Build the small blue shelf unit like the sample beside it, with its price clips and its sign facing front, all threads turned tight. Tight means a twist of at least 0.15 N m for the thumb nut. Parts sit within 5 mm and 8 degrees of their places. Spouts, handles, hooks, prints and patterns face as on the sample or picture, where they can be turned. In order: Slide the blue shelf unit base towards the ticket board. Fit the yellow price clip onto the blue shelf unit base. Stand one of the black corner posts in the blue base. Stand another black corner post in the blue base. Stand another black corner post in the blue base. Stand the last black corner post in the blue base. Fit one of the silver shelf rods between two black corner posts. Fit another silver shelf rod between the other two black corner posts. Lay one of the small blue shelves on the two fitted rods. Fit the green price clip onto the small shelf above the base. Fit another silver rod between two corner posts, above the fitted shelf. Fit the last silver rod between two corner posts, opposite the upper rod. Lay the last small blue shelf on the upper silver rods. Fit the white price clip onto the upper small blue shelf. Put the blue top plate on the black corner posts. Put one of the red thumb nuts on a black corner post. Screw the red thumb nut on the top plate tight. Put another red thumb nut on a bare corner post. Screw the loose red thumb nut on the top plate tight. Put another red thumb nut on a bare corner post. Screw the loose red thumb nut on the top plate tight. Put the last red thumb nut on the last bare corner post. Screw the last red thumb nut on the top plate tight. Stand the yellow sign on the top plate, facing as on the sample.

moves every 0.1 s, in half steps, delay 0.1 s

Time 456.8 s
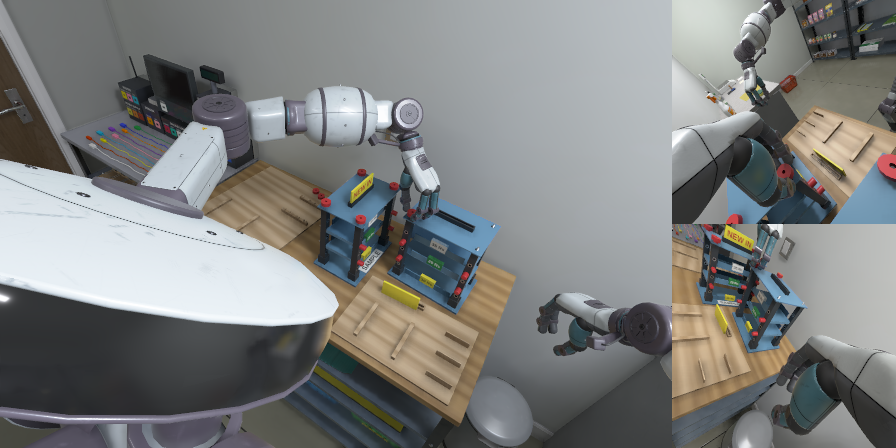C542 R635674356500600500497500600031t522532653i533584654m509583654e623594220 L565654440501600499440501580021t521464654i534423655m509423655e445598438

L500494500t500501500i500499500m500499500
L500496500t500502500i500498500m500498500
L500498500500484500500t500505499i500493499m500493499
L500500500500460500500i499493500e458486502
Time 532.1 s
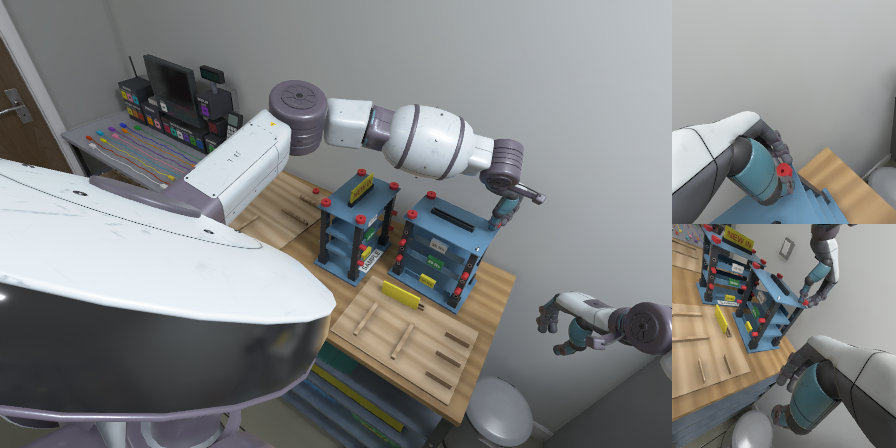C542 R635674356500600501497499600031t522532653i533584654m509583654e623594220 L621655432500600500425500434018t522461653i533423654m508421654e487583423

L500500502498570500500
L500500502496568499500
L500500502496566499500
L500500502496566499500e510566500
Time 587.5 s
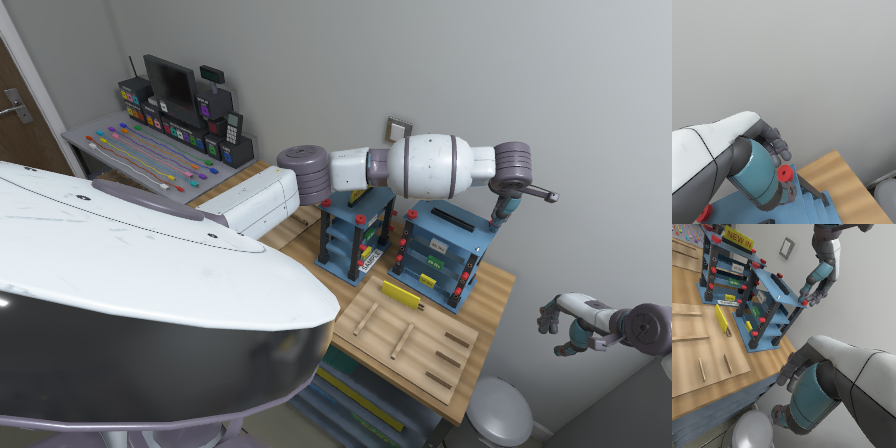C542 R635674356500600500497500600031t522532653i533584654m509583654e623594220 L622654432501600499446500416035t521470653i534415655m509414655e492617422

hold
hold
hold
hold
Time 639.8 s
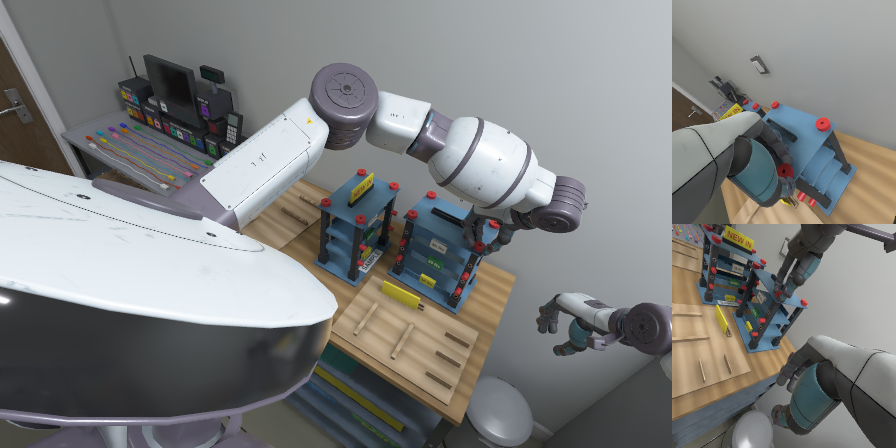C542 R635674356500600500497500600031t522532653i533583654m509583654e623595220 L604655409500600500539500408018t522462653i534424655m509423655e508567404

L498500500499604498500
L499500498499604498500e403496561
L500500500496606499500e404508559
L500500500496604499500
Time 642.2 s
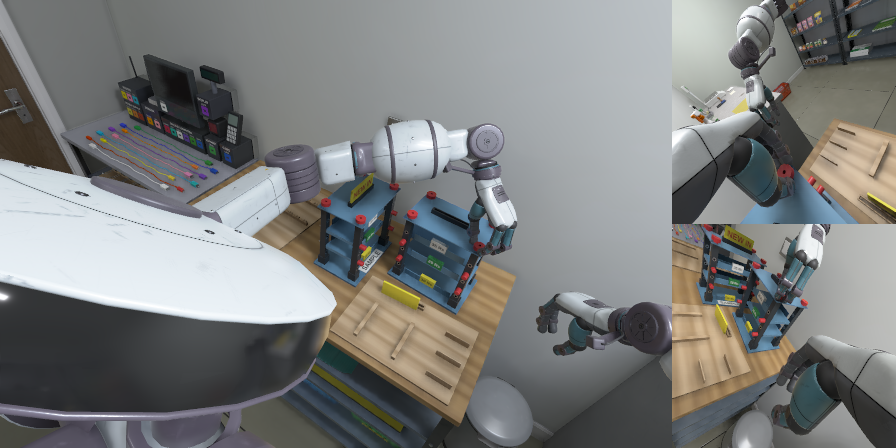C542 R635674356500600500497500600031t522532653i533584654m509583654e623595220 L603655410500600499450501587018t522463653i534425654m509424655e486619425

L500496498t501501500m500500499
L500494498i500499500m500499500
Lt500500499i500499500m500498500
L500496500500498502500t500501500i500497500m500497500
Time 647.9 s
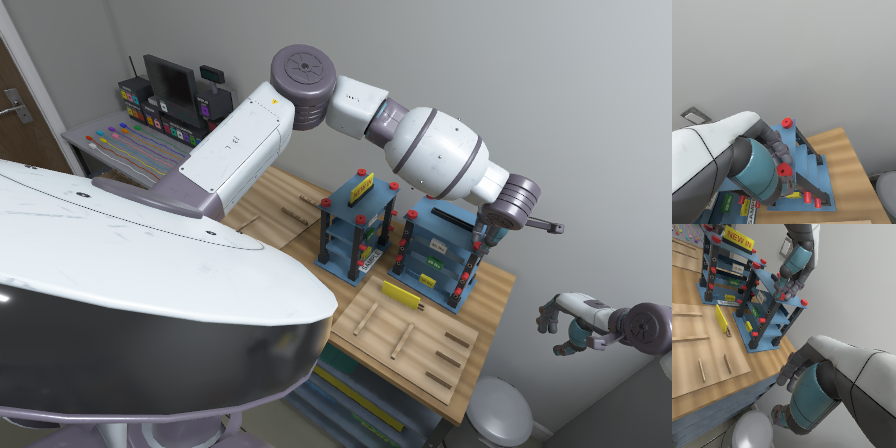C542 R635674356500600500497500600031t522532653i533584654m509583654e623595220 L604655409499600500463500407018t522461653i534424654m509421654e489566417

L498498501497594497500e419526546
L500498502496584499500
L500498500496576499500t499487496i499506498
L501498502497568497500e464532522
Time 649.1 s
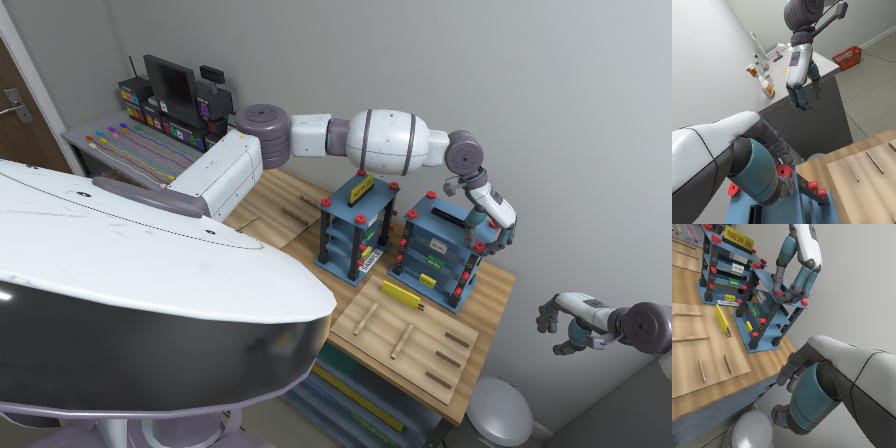C542 R635674357501600500497500600031t522532653i533584654m509583654e623595220 L603655410500600500411500546019t521462653i533425654m509422654e470604432

L505498497498588501500e596572451
L503498495498556501500
L503498495
hold
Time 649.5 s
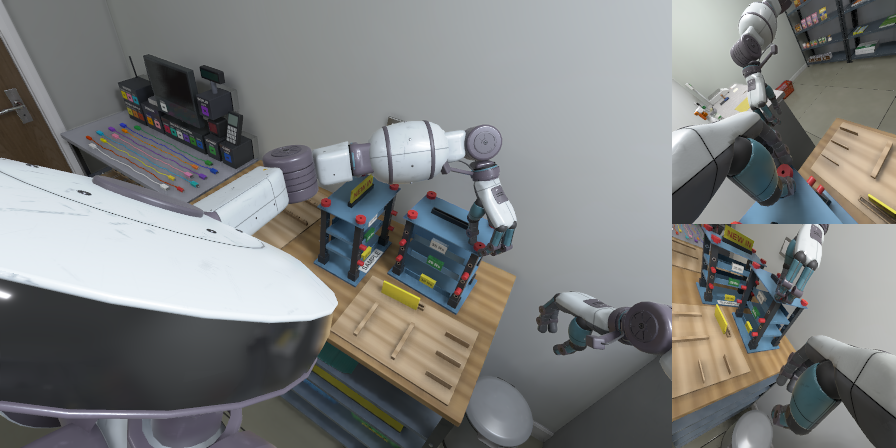C542 R635674357500600500497500600031t522532653i533584654m509583654e623595220 L603655410501600499449501586019t523463653i533425654m509423654e485620425

L503498497500500502500
hold
hold
Lt498489497i500502499m500503498
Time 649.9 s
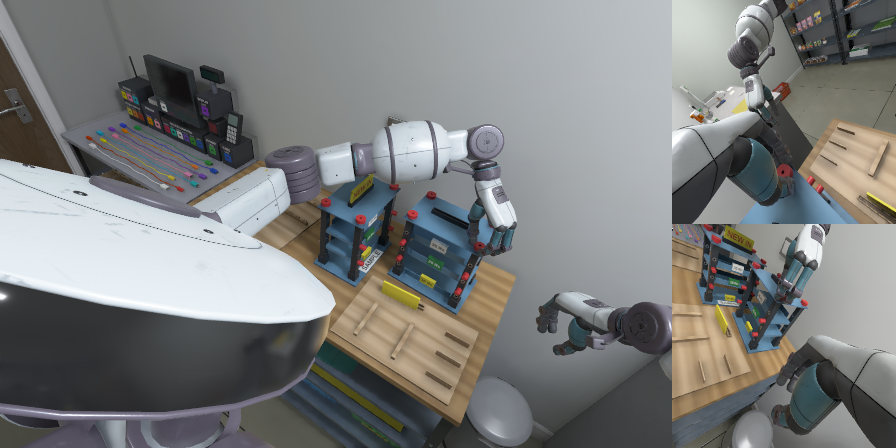C542 R635674356500600500497500600031t522532653i533584654m509583654e623595220 L603655410500600499450501587019t522463653i533425654m509422654e486620425

L503496497t499497500i500501500m500501500
L503494497t500501500i500499500m500499500
L503492497
Lt500500499i500499500m500499500
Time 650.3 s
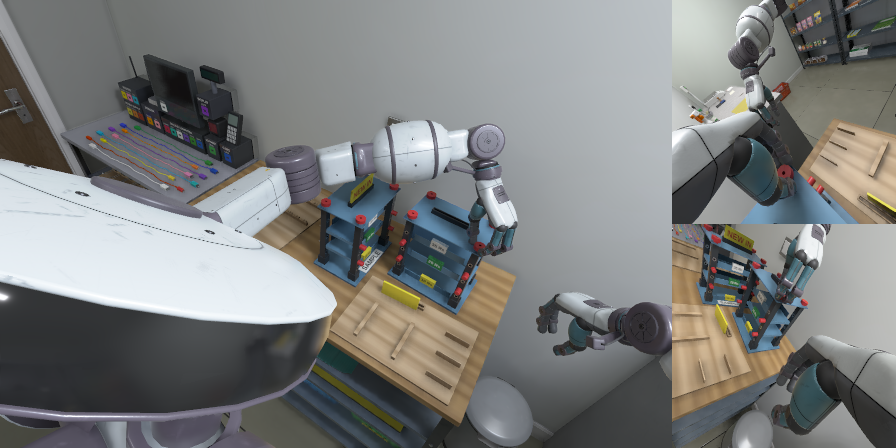C542 R635674356500600500497500600031t522532653i533584654m509583654e623595220 L604655410500600499450501587022t523465654i533424654m509422654e486619425

L500496498500496502500t500499499i500498500m500498500
L500498498500476502500t500501499i500496500m500496500
L500498500500454500500t499504499i500493500m500494500e454496522
L498500500502436500500e435484532
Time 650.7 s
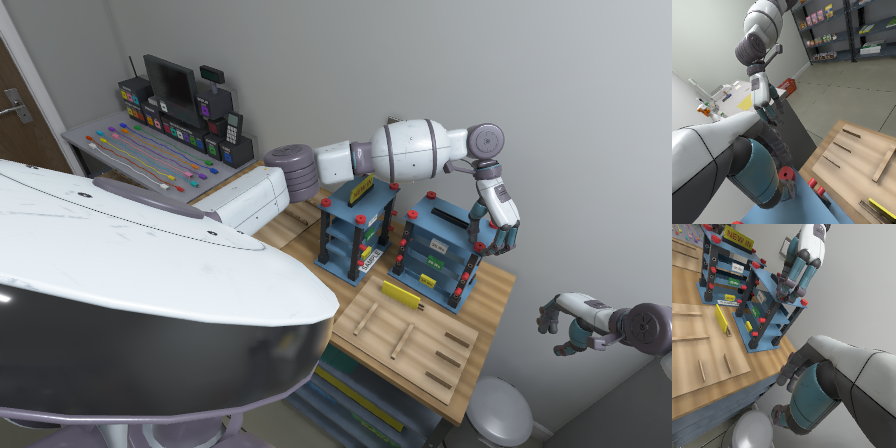C542 R635674356500600500497500600031t522532653i533584654m509583654e623595220 L604654409499600499440500580027t522467653i533421654m509419654e485619425

L496498499500424500500i500495501
L496502499500420498500t499500500e436478528
L500498500500422498500
L500496500500424498500e462458513
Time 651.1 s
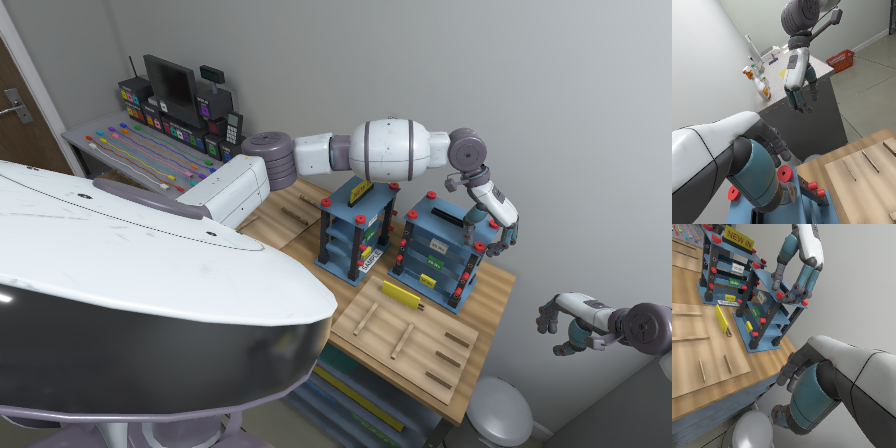C542 R635674356500600500497500600031t522532653i533584654m509583654e623595220 L604654410499600500407499537035t521470653i533415655m509415654e472615431

L500502498500426498500
L500498500500426498500e488462505
L498502500502424500500
L500500500502420500500
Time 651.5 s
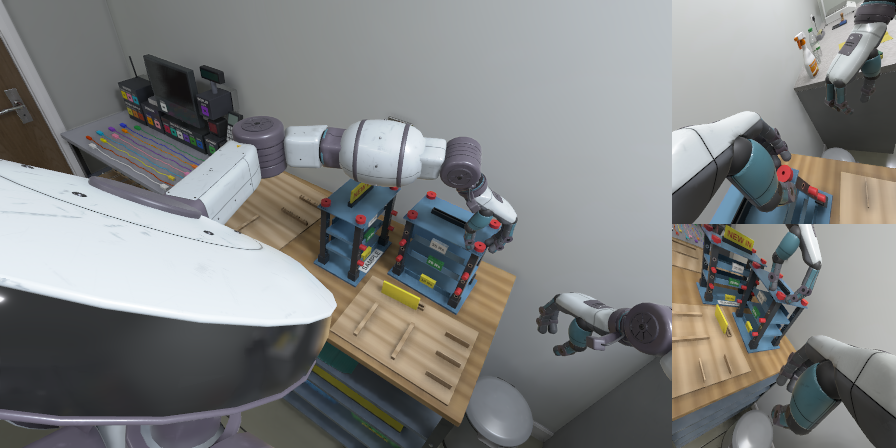C542 R635674356500600500497500600031t522532653i533584654m509583654e623595220 L603654409499600498401499484034t521470653i533415655m509415654e467607433

L502498499502414499500
L502500499504408499500e558480479
L502498500504398501500
L502498499503390503500e597484457
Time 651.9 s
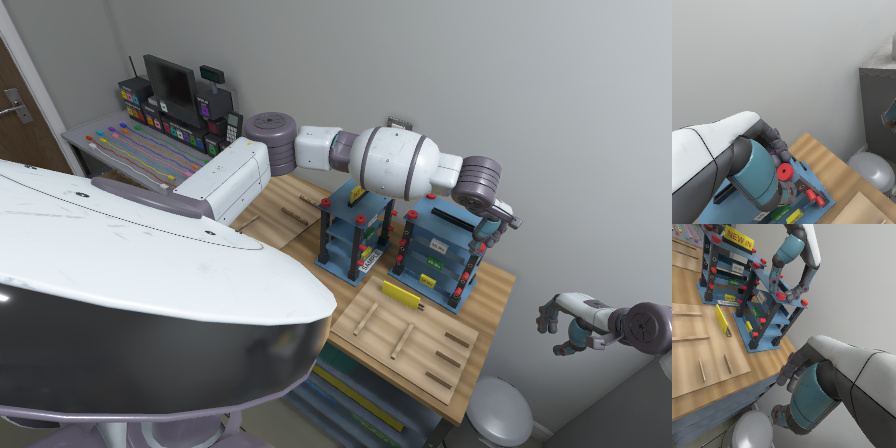C542 R635674356500600500497500600031t522532653i533584654m509583654e623595220 L604654409501600498431499427034t521470653i533415655m509415654e474604431

L502502499503388503500
L502500499503388503500e605466441
L502502499503388503500e605424431
L502494500503388503500e601402421
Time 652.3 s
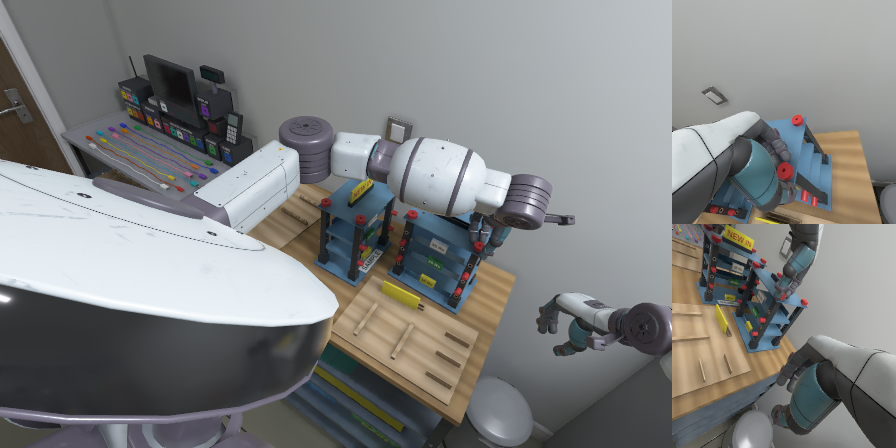C542 R635674356500600500497500600031t522532653i533584654m509583654e623595220 L604655409502600498506498400034t521470653i533415655m509415654e493601422

L500496500503388505500e595412414
L500496500503386505500e588428408
L500496500501386502500e582442408
L501494502501396502500e569464418
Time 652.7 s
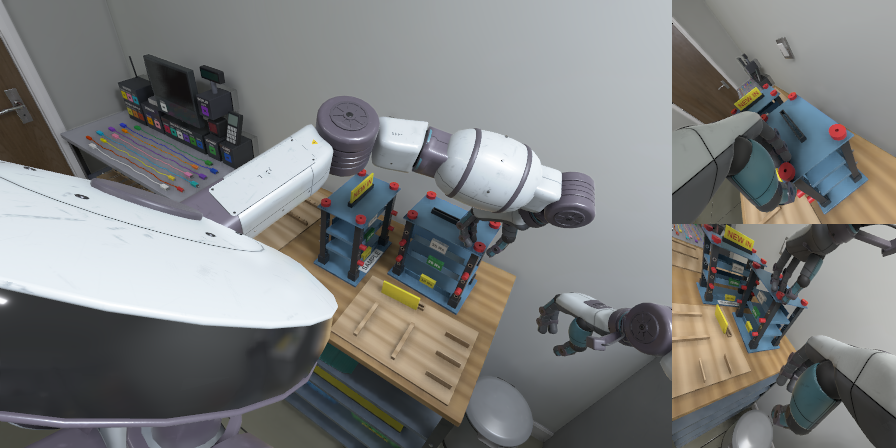C542 R635674356500600500497500600031t522532653i533584654m509583654e623595220 L604655409501600499578499437034t521470653i533415655m509415654e513583405

L501494502501434502500e544484447
hold
L498496500500496500500
L498500500
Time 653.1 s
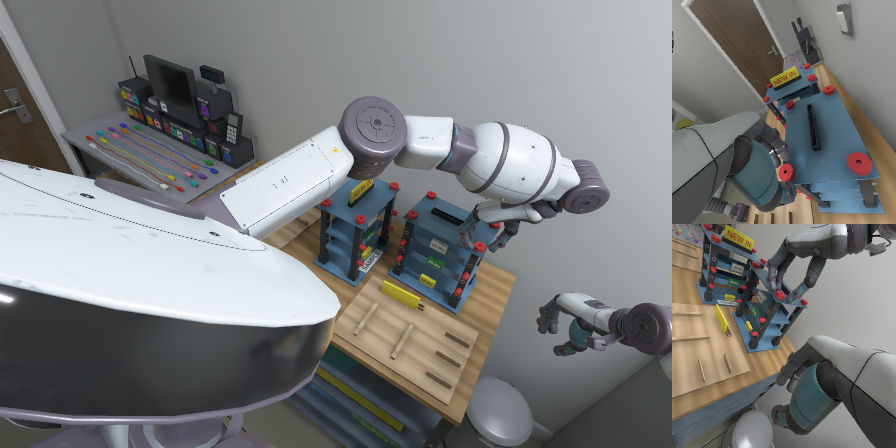C542 R635674356500600500497500600031t522532653i533584654m509583654e623595220 L604654409500600500596500472034t521470653i533415655m509415654e522578394

L500500500
hold
hold
hold
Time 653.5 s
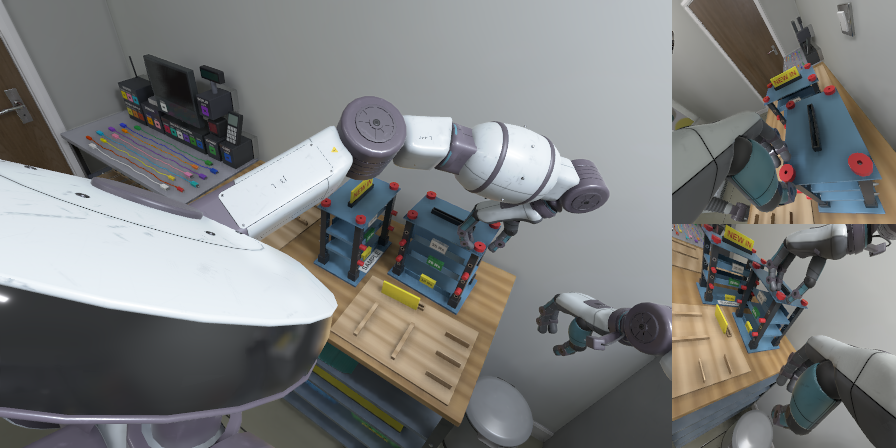C542 R635674356500600500497500600031t522532653i533584654m509583654e623595220 L604654409500600500596500473034t521470653i533415655m509415654e522578394

hold
hold
L500504500t500497500i500504500m500503500
L501506502t500495500i500506500m500505500
L501508502
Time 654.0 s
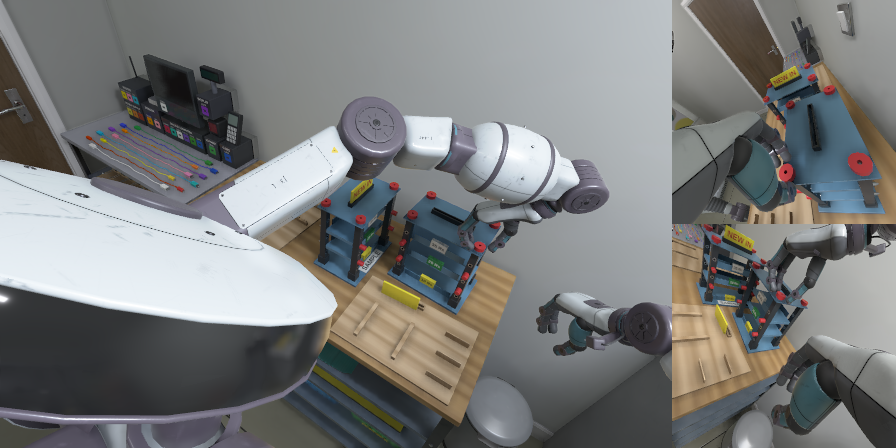C542 R635674356500600500497500600031t522532653i533584654m509583654e623595220 L604655409500600500596500472032t521469653i533417655m509416654e522578394

Lt500496500i500506500m500505500
L500502500t500497500i500506500m500505500
Lt500497500i500506500m500501500
Lt500501500i500502499
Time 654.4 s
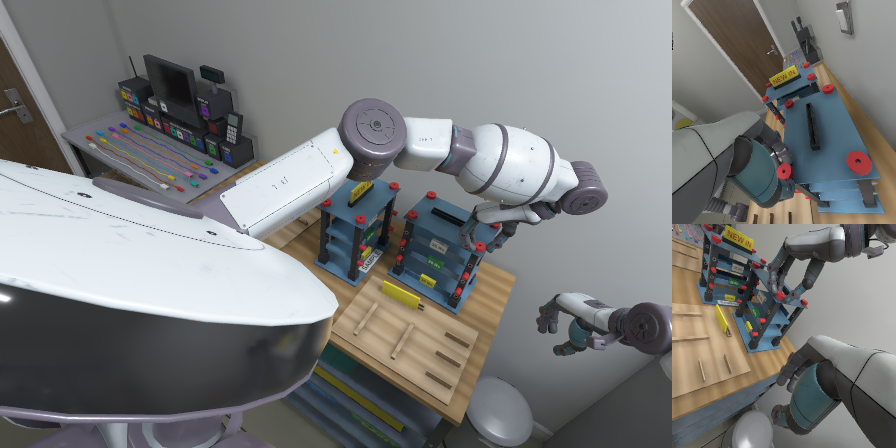C542 R635674356500600500497500600031t522532653i533584654m509583654e623595220 L604655410500600500596500473022t521464653i533423655m509421655e522579394

L500502500500504500500t501495499i500503499m500503499
L500502500500522500500t501490497i499505498m500505498
L500500498500546500500t501493499i499504499m500503499
L500500498498574500500t500492498i499505498m500503498e466454521
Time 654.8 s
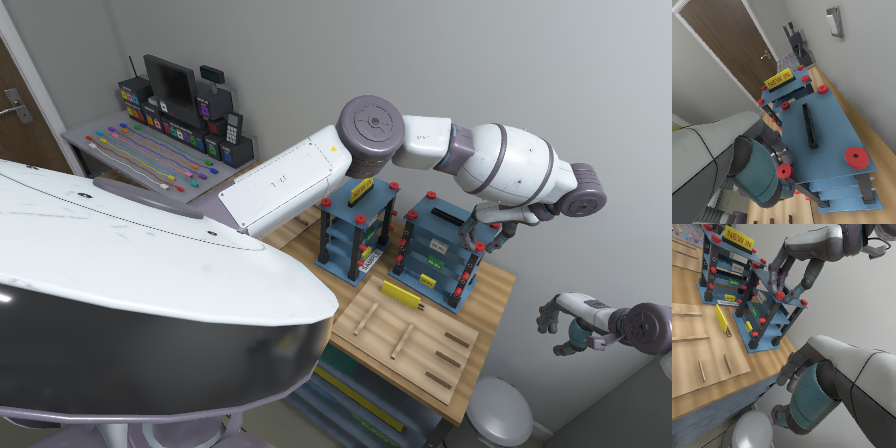C542 R635674356500600500497500600031t522532653i533584654m509583654e623595220 L604656410500600500592500462020t522463653i534423655m509422654e521578395

L500500498498594500500t500492498i499506498m500504498
L499500498500604500500t500490497m500505498e439444539
L499500498500608500500t501489497i499507498m499506498
L499500498498608500500e417480564
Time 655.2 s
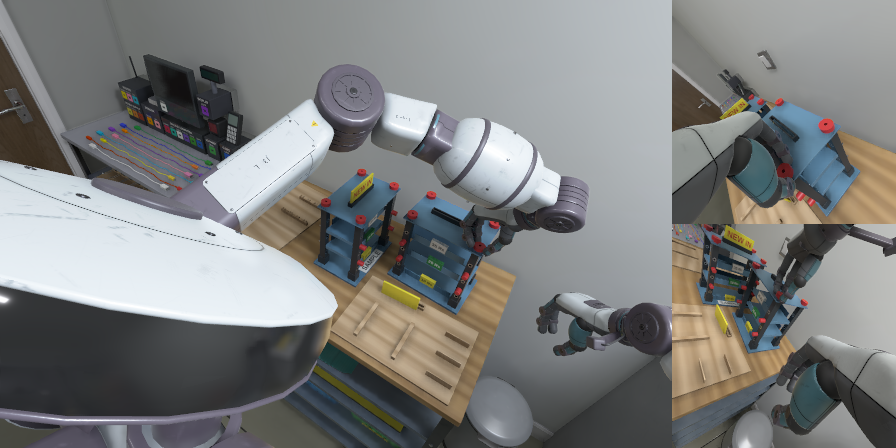C542 R635674356500600500497500600031t522532653i533584654m509583654e623595220 L604656409500600500547500412020t522463653i533423655m509422654e512568401

L499498498498606500500
L498500500497606497500
L499498498497608497500
L499498498497606497500e404512559
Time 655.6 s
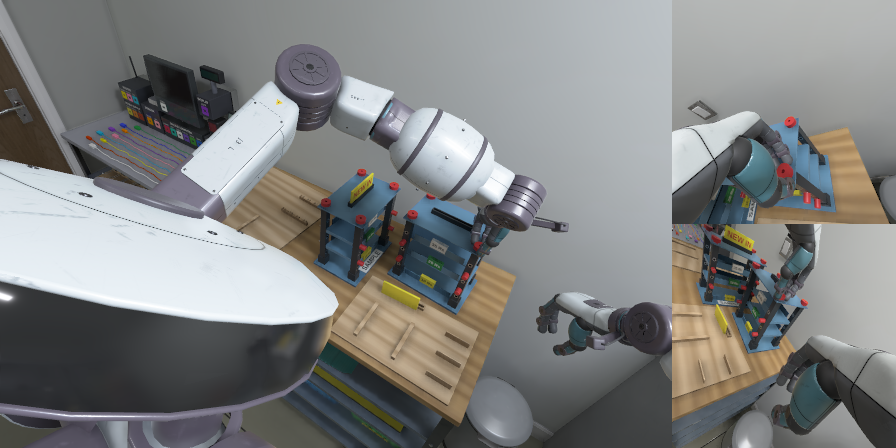C542 R635674356500600500497500600031t522532653i533583654m509583654e623595220 L604655409499600500470499405019t522462652i534423655m508422654e494565414

L499500498496602499500
L499498498496592499500e419524544
L498500500497582497500
L500498498497574497500e452530528
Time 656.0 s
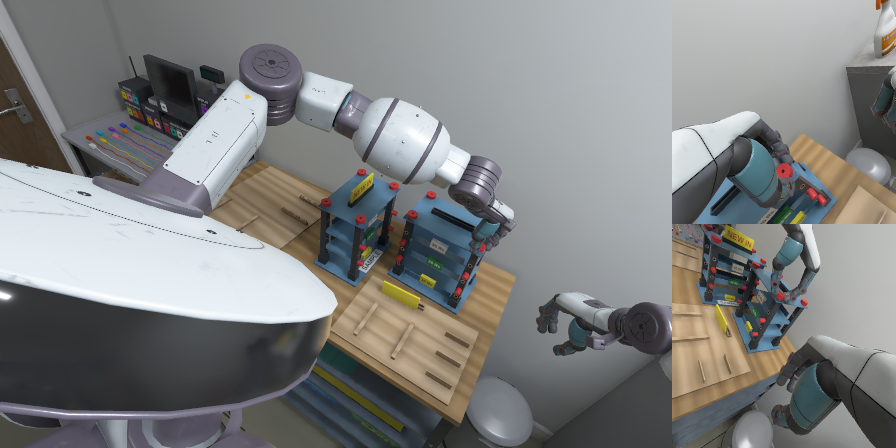C542 R635674356500600500497500600031t522532653i533584654m509583654e623595220 L604655409499600500414499448019t522462652i534423655m508422654e476568424

L500498500496568499500
L500498500496562499500
L500498498496560499500
L502498499496560499500e491576519
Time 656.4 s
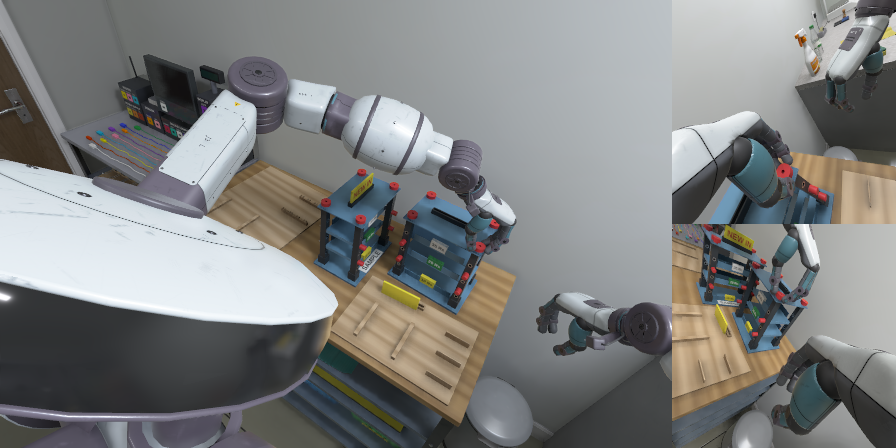C542 R635674356500600500497500600031t522532653i533584654m509583654e623595220 L604655409500600500400500495019t521463653i533424655m508422654e468576429

L502498499498562500500e502604517
L500498498498566500500e514622510
L503500497498570500500e533628498
L503498497498576501500t501488497e558622481
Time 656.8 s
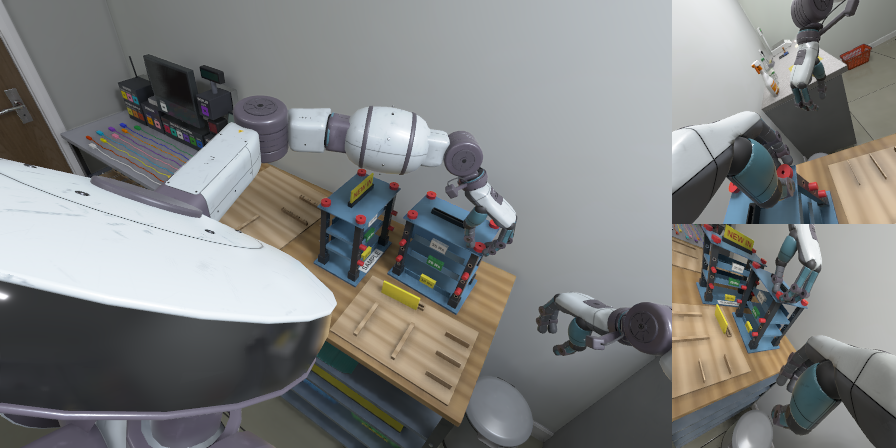C542 R635674356500600500497500600031t522532653i533583654m509583654e623595220 L604655409500600499409500541019t521463653i533425654m508423654e468596432

L503498497500586502500e583614462
L503500497500594502500e601582448
L503500497500572502500
L503500495500534502500t500486497m500503499
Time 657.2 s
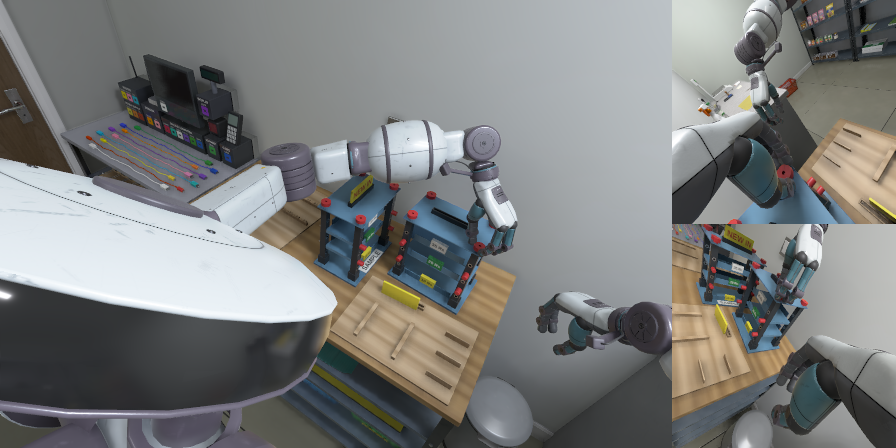C542 R635674357500600500497500600031t522532653i533584654m509583654e623595220 L604655410501600499450502586019t522465653i533426654m508424653e483619426

L501498496501508502500t499486496i499504499
L501500496
Lt499487497
Lt500494499i500502500m500501500
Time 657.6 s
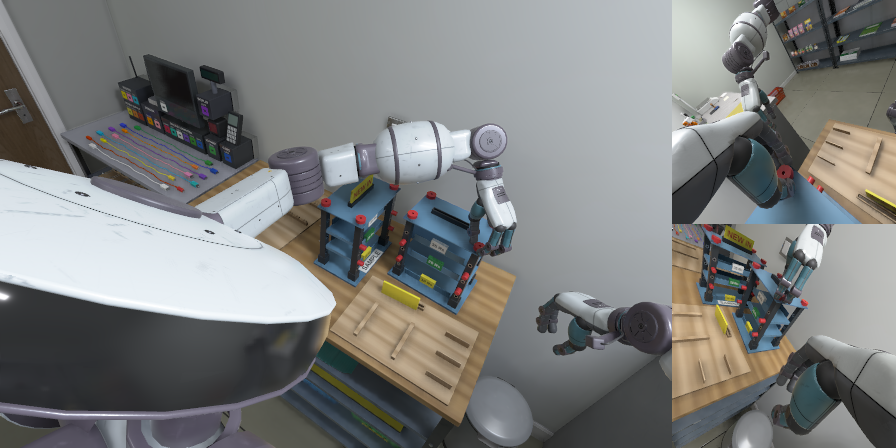C542 R635674357500600500497500600031t522532653i533584654m509583654e623595220 L603655410500600499456501590019t521464653i533426654m508424654e488620424

L503498497t501500500i501500500m500501500
L503496497t501500500i500499500m500499500
L503496497t500501500
L500496498i500498500m500498500
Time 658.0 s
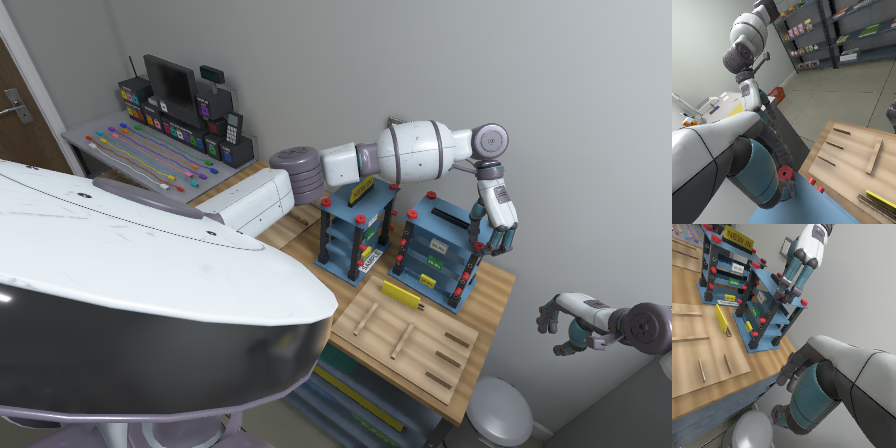C542 R635674356500600500497500600031t522532653i533584654m509583654e623595220 L604655409500600499456501590023t522467654i533425654m508424654e488619424

L500496498t500500499i500497500m500497500
L500498498502484500500t499503499i500493500m500494500
L500500498502464500500t499504499i500492500m500494500
L498500501500440500500
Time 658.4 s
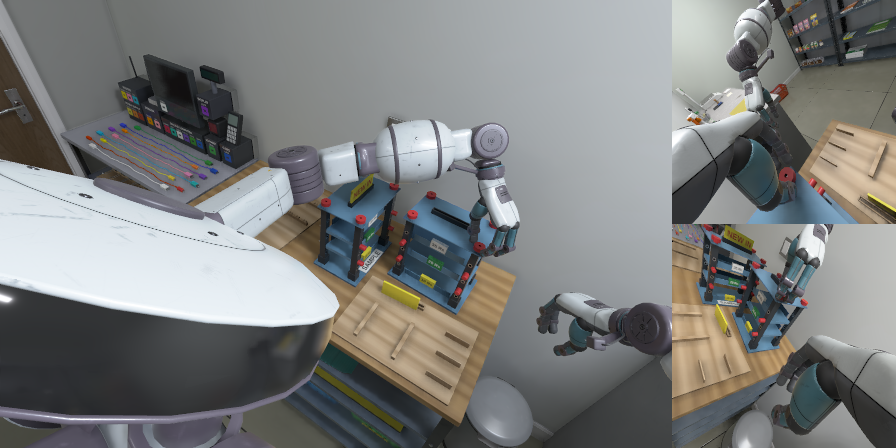C542 R635674356500600500497500600031t522532653i533584654m509583654e623595220 L604654409500600500449500586030t522470653i533420654m508419654e487619424

L497500503500422500500t500501500i500496500m501497500
L496498501500416500500t500498500e427488532
L498498500500418498500
L500498500500420498500
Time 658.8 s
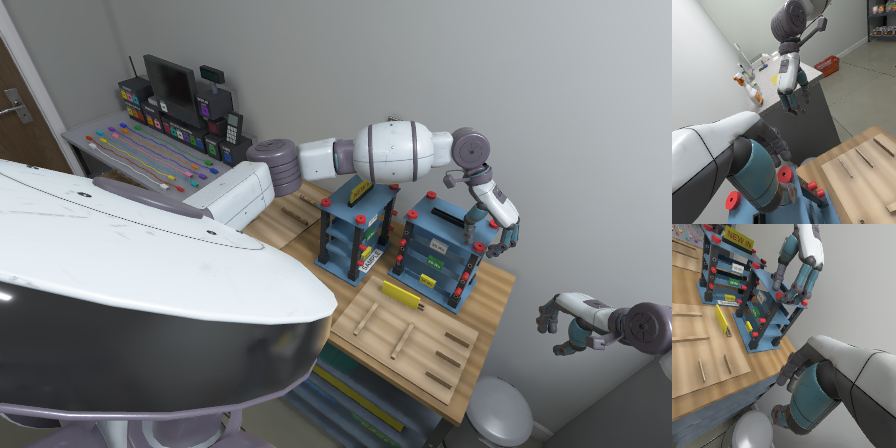C542 R635674356500600500497500600031t522532653i533584654m509583654e623595220 L604654409499600499412499547036t522471653i533415654m509415654e474619430

L500502498500420498500e469490511
L500498500502422499500
L500500500502422499500
L500500500502418499500
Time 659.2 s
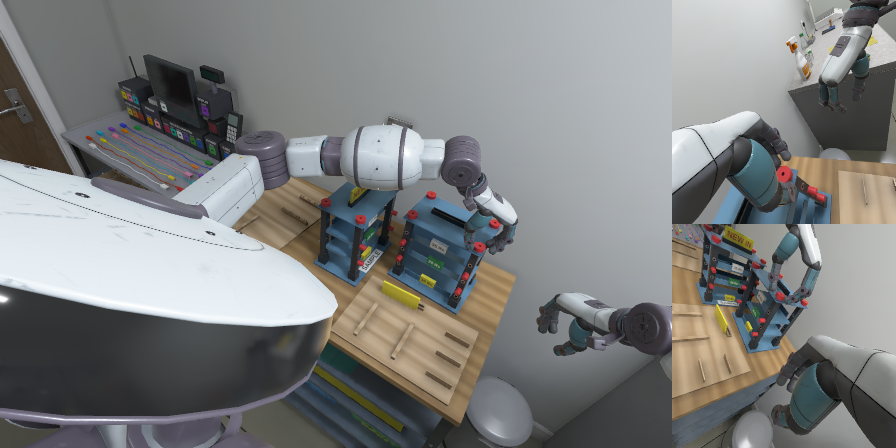C542 R635674356500600500497500600031t522532653i533584654m509583654e623595220 L604654409499600499400499491035t522470653i533415654m509415654e468616433

L500500500502414500500
L502498500502408500500
L504500501504402501500e570484474
L502500499504398501500
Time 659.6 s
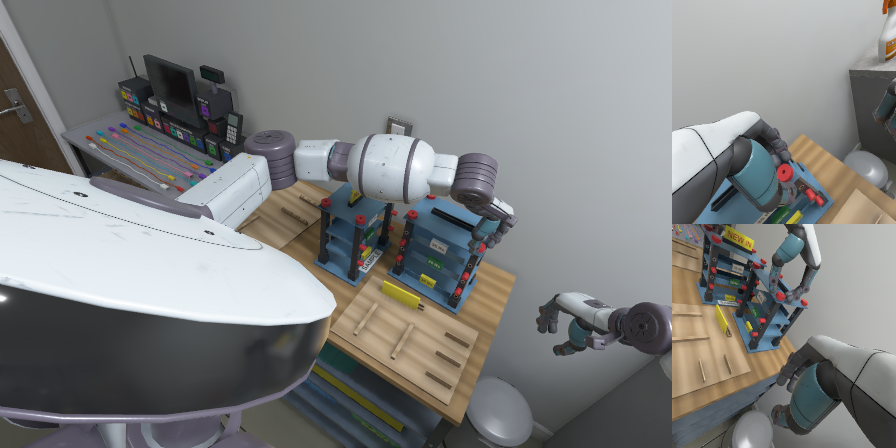C542 R635674356500600500497500600031t522532653i533584654m509583654e623595220 L604654409501600497426498432035t522470653i533415654m509415654e473614431

L502496500504396501500e595490457
L502502500503396503500e598472451
L502500500505396505500e597428447
L502496500505396505500e593400440
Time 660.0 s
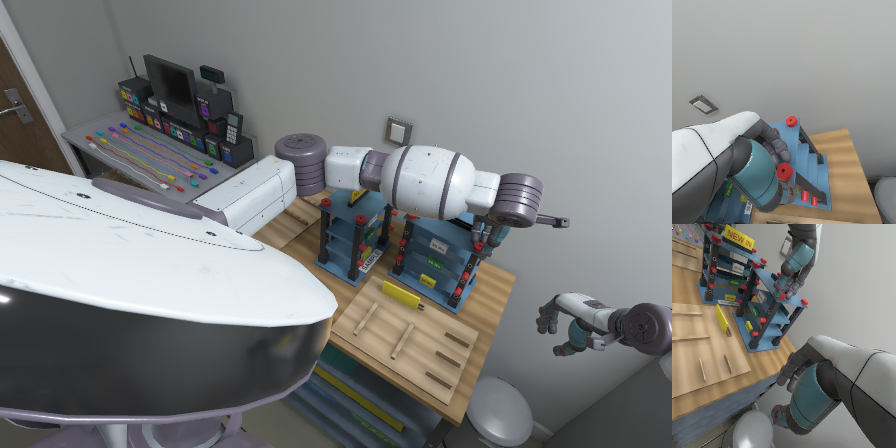C542 R635674356500600500497500600031t522532653i533584654m509583654e623595220 L604655409502600497493498400035t522470653i533415654m509415654e491611423

L500496502503396503500e588398433
L500496502503396503500e583412427
L499494504503396503500e578422422
L500498502501396502500e572436421
